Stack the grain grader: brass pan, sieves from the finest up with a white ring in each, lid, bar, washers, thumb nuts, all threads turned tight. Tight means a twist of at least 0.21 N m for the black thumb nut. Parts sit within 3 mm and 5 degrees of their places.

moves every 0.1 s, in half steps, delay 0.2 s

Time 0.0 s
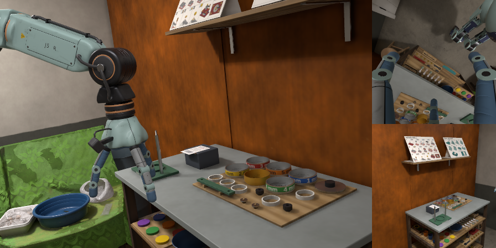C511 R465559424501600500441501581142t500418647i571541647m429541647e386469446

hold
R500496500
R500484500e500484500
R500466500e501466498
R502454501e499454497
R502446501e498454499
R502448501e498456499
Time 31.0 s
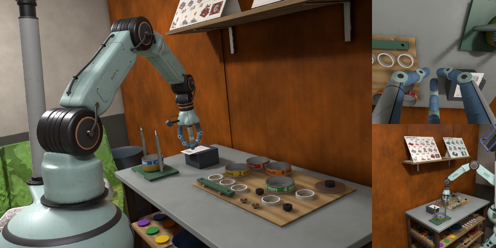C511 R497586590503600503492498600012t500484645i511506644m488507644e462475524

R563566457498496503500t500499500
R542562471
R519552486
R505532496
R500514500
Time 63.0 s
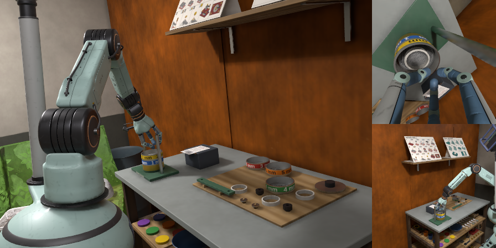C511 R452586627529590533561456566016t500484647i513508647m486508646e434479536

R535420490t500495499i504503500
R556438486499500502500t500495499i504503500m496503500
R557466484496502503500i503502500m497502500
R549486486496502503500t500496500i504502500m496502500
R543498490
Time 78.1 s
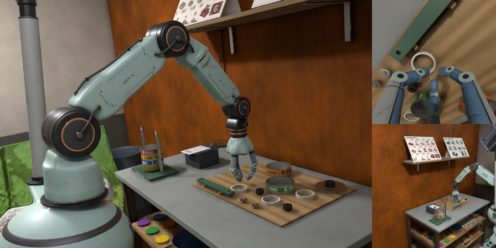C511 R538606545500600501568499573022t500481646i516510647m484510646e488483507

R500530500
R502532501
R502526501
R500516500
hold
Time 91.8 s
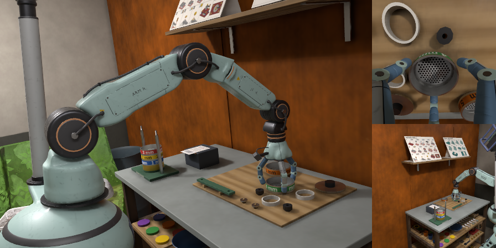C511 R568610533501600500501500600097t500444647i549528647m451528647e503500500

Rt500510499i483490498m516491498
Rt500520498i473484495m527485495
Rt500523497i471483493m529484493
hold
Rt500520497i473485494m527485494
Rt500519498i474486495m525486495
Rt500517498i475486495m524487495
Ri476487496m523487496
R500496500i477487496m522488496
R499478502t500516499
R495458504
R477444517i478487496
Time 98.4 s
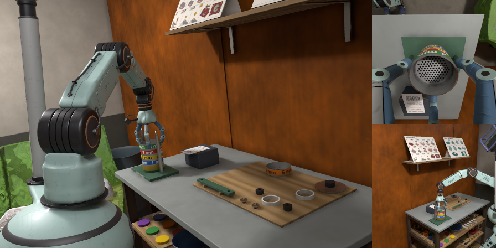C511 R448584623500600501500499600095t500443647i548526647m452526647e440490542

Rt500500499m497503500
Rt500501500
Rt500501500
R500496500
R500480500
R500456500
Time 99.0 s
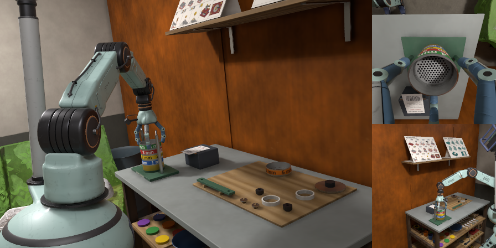C511 R448584623500600501500499600105t500439646i552530647m448530647e440490542

R504428497
R508410493500502500500t500506500i495497500m505497500
R525412475500506500500t500512500i490494500m510494500
R541430459500508500500i490494500m510494500
R542460457500508500500t500508500i490494500m510494500
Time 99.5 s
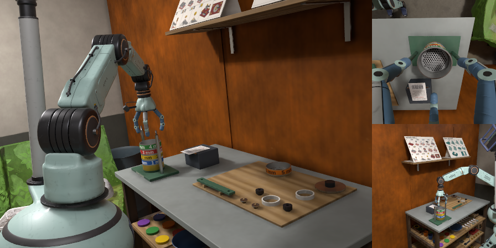C511 R449568622500600501501499600100t500443647i550529647m450529647e440484539

R537484463500508500500t500504500i490494500m510494500
R535498467498506499500t500503500i490494500m510494500
R539500462498506499500t500511500i490494500m511494500
R553506447499510502500t500512500i489494500m511494500
R568510433500514500500t500512500i489494500m511494500
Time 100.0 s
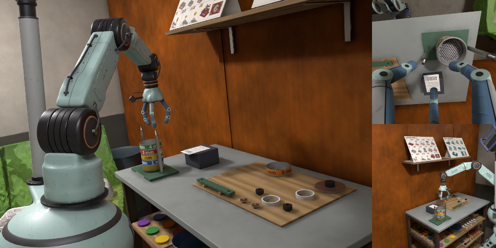C511 R460560611500600501508499600069t500454647i535520647m465520647e444473529

R573518427500514500500t500512500i489494500m511494500
R574524425500514500500t500512500i489494500m511494500
R574530425498516499500t500512500i495497500m505497500
R575532423498516499500t500505500i495497500m505497500
R575532423498516499500t500505500
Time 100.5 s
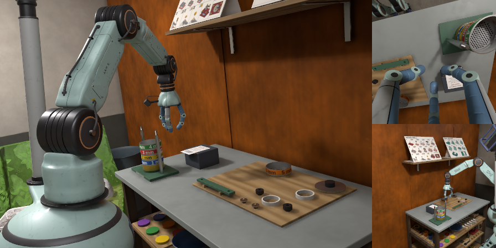C511 R479565593500600502520498598033t500473647i520512647m480512647e452466519

R574530425500514500500t500502499i496498498m505497498
R573532427500514500500t500508497i490494495m510494495
R573530427498516499500t500502499i497498499m503498499
R577532424498516499500t500505499i494497498m505497498
R576532426498514499500t500496502i505503503m495503503
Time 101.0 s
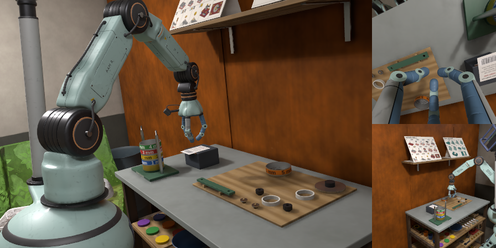C511 R500574572500600501534499594015t500482645i512507644m488507644e461463511

R574532425498514499500t500498502m495503502
R573532427500516500500
R574532425500516500500
R576532426499514497500
R577532424499514497500
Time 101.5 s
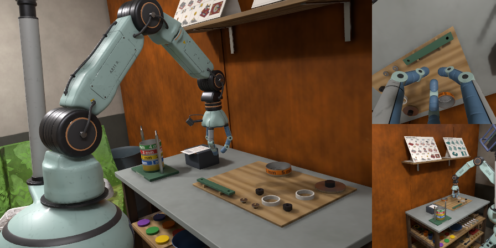C511 R521583552499600501547499588022t500480647i516509647m484509646e472466505

R574532425498516499500
R573530427500516500500
R576532426501514498500
R576532426499514497500
R572532428498516499500
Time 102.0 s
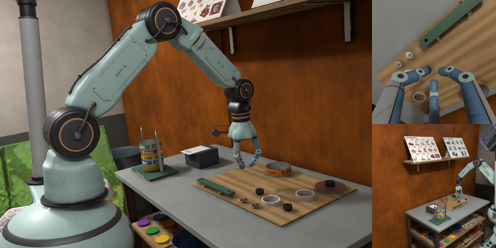C511 R542591532500600501559499581022t500480647i516509647m484509647e484472498

R564540435498514499500
R552548449501510498500
R530546471501506498500
R510538490
R500522500498500499500
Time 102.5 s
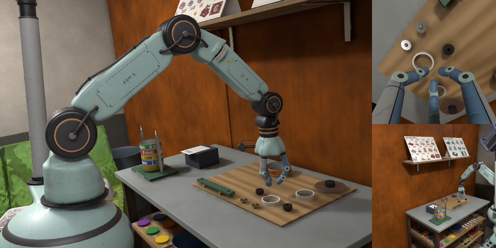C511 R559602515500600501568499573022t500480647i516509647m483509647e497482491

hold
hold
hold
R498516499
R500532500
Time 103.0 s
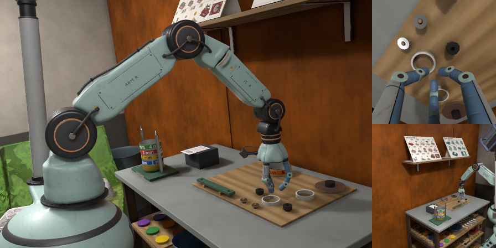C511 R560606515501600500569499573022t500480647i516509647m483509647e499486491

R500536500
R500528500
R500514500
hold
hold
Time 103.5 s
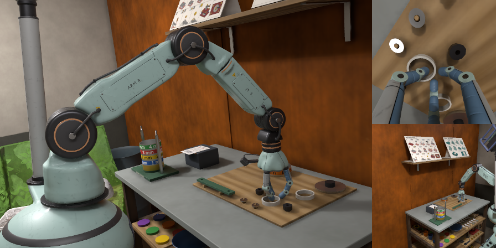C511 R560613515501600500569499573022t500480647i516509647m483509647e501490492

Rt500506500i495497500m504498500
hold
Rt500506500m504497500
Rt500506500i495497500m505497500
Rt500506500i495497500m505497500
Rt500506500i495497500m505497500
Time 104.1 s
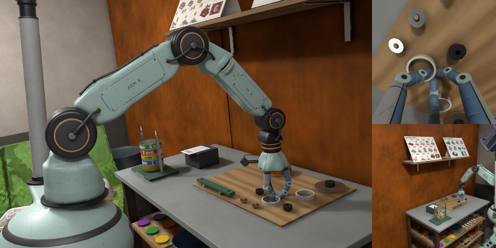C511 R560613515501600500569499573013t500486647i512507647m487508647e501490492

Rt500501499
Rt500506497i493496496m507496496
Rt500511493i487492491m512493491
Rt500515492i484490488m516490489
Ri486490489m512491491
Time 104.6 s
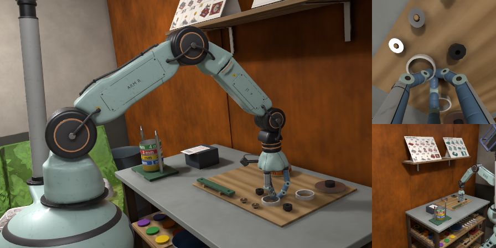C511 R560613515501600500569499573004t500490647i508505648m491505647e501490492

Rt500510495i492493494m506494496
hold
Ri492492494m506493496
hold
R499490502
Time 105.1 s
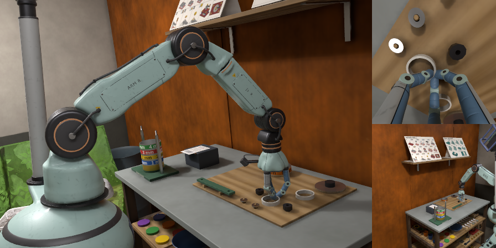C511 R560613515501600500569499573001t500491647i506505646m494505645e501490492

R499472502
R489454512501500498500
R469444531504500497500
R451444550505500496500i492491494m505492496
R439452564505500496500
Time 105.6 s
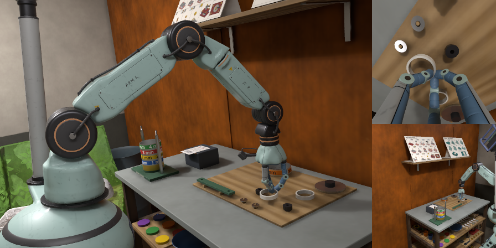C511 R558606517502600501569498573001t500491647i506505646m493505646e499486492

R433458570505500496500
R433460570506500497500
R432460572507500495500t500511494
R432462572507500495500i493491494
R431460574507500495500m505492496
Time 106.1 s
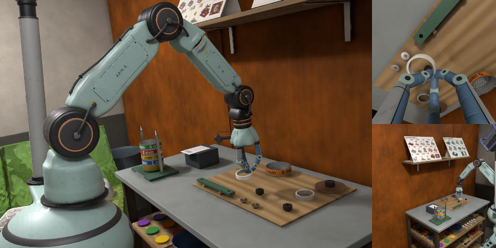C511 R541594534506600506568491572001t500491647i507505646m493505646e485472497

R431460574506500494500t500512494
R432462572505500496500m504492496
R429462573506498497500
R432460572507498495500t500512493
R432460572507500495500
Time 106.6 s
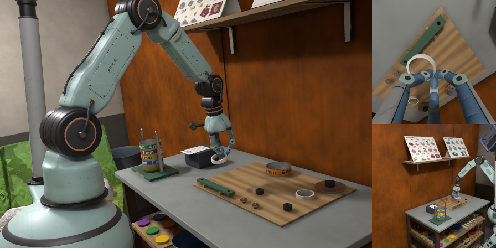C511 R522583554512599512568483572001t500491647i507504646m493504646e471463501

R431462574507500495500
R432462572507500495500
R432460572507500495500i494491495
R432460572507500495500m503492497
R432462572505498496500
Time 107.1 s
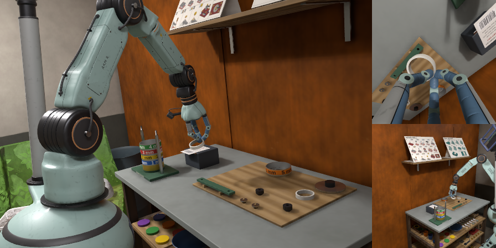C511 R503572574517597518566475571001t500491647i507504646m493504645e459458504

R431462574505498496500
R431462574507500495500
R431462574507500495500
R432464572507500495500
R431468574507500495500
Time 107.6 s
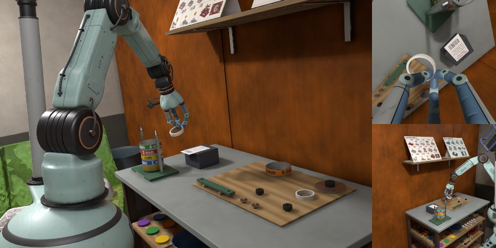C511 R484561593522595524565468569001t500491647i507504646m493504646e449456508

R431474574506500494500
R436484569506498494500
R444492558506498497500
R459496541505500498500
R467500534504500497500
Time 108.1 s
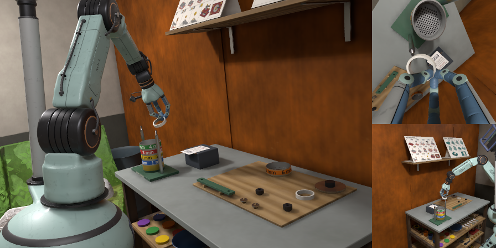C511 R466554613526592529563461568001t500491647i507504646m493504646e440459516

R469506535504500497500
R464522539504500497500
R461544540505500496500
R467562534
R480576519
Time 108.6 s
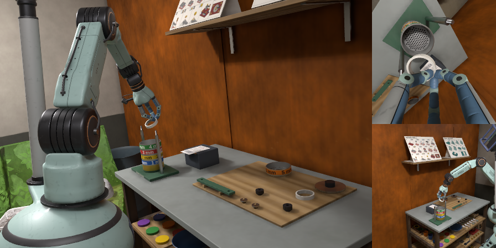C511 R456557623528591532562458566001t500491647i507504646m493504646e436464523

R493572508
R499554502
R500532500
R499514497
hold
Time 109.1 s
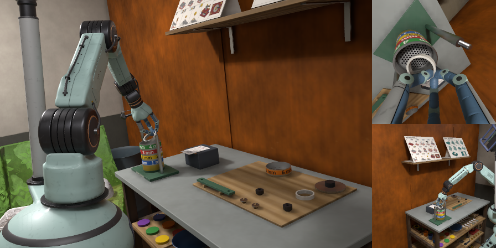C511 R452574627529590533562456566001t500491647i507504646m493504646e434473532

hold
hold
R501512503500498500500
R501526503
R500532500
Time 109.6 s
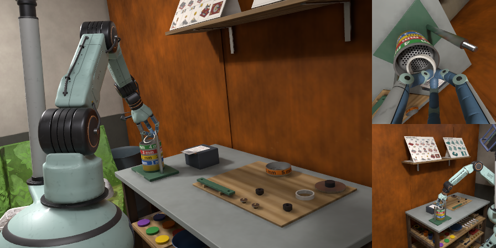C511 R452575627529590533561456566001t500491647i507504646m493504646e434474532

R501532498
R500526500
R500518500
R500512500
hold
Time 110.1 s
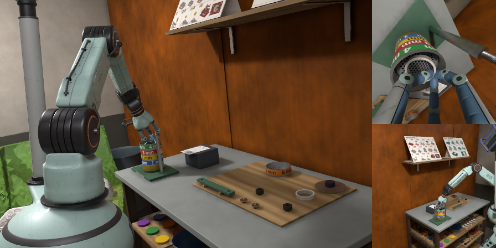C511 R452583627529590533561456566001t500491646i507505646m493505646e434477535

hold
hold
Rt500506497i497495497m502496498
Rt500500501i499500500m501500500
Rt500498500i502501500m498501500
Rt500496500i504502500m496502500
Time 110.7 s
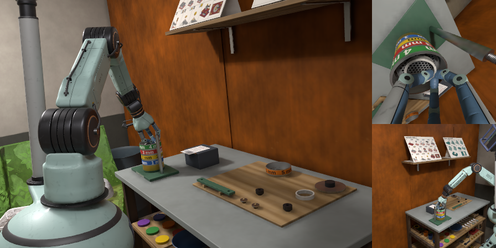C511 R452584627529590533561456566002t500491646i507505646m493505646e434478535

Rt500496499i504501499m495501499
Rm496501500
Ri503501500
hold
R500490500
R500476500
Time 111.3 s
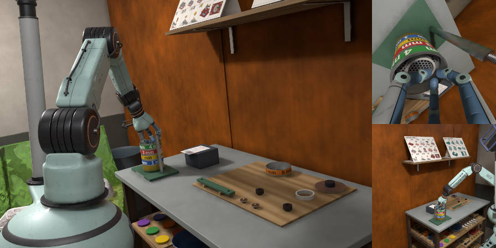C511 R452584627529590533561456566011t500486646i511507646m488507646e434478535

R500466500t500499500
R500466500
R500476500i501500500m499500500
R500490500
hold
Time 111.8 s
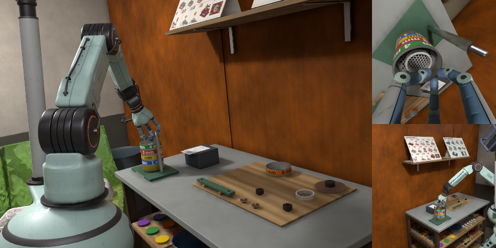C511 R452578627529590533561456566013t500485646i512508646m488508646e434475533

hold
R500480500
R503460499t500498500i502501500m498501500
R515450494498498499500
R531454485497496498500t500494500i505502500m495503500
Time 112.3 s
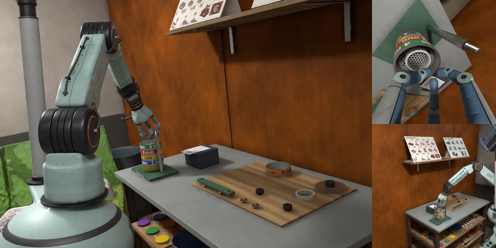C511 R452575627529590533561456566015t500485646i513508646m487508646e434474532

R559470473494492499500
R583490462491488500500t500494500i506503500m494503500
R595502457491486500500t500495500
R598506456491486500500t500494500i506504500m494503500
R598512456489486499500t500495500m495503500
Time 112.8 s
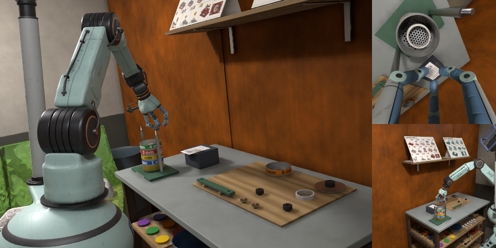C511 R464566621528591531556458571026t500479646i518510646m482510646e439468526

R596518455489484499500t500494500i506503500m494504500
R596524455491484500500t500494500i505503500m495503500
R593526456491486500500t500494500i506503500m495503500
R592526458489486499500t500494500i505503500m495503500
R594526459489484499500t500494500i506503500m494503500
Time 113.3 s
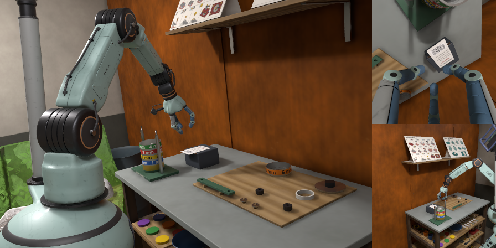C511 R490569610524593527545464582043t500470646i525515646m474515646e452468521

R595526457491484500500t500494500i505503500m494503500
R593528456491486500500t500494500i506503500m494503500
R595528457491486500500t500494500i506503500m495503500
R594528459491484500500t500494500i505503500m495503500
R594526459493484501500t500494500i505504500m495504500
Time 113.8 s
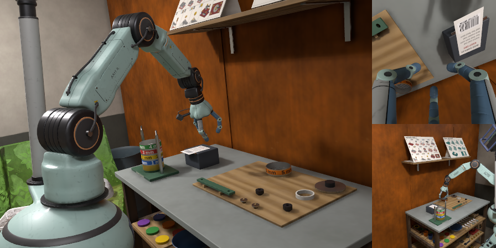C511 R516577598521595522533472590061t500461646i533519646m467519646e465474520

R592526458493484501500t500495500i505503500m495503500
R593528456491484500500t500494500i506504500m494504500
R593528456491486500500t500495500i505503500m495503500
R595528457493486501500t500493500i506504500m494504500
R595526457493484501500
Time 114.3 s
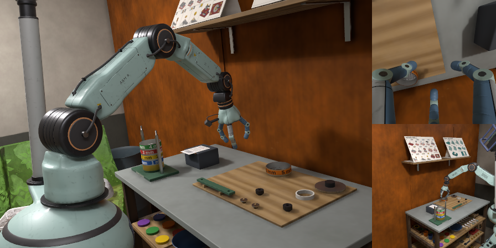C511 R542584587518597517519480596078t500453646i541523646m460523646e480484518

R594526459493484501500t500493500i506504500m494504500
R591530460493486501500m495502500
R580538464494488499500t500494500i506503500m494503500
R561544472496490500500
R534542485498494499500m497502500
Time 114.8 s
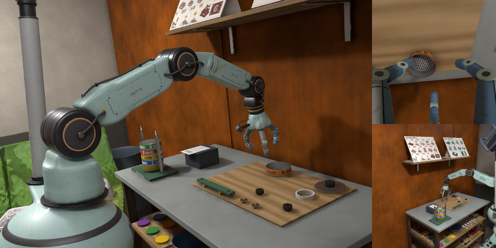C511 R567592576514598512505487599096t500443646i548528646m452528646e494504515

R512536495i502501500
R502520501
hold
hold
hold
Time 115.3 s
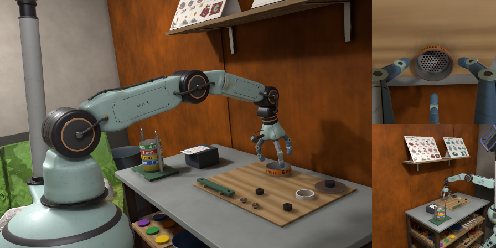C511 R576601572514598511500489599105t500440646i552530646m448530646e499519514

R499520502
R498540499
R498544499
R500534500
R500520500
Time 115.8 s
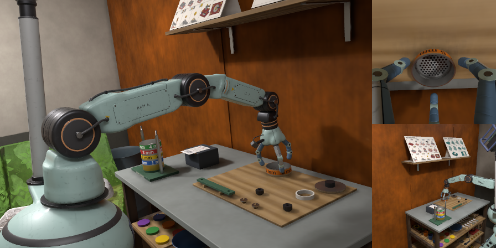C511 R576607572514598511500489599105t500440646i553531646m448530646e500522515

hold
hold
Rt500506500i494497500m505497500
Ri491495500
Ri495497500
Ri495497500m505497500
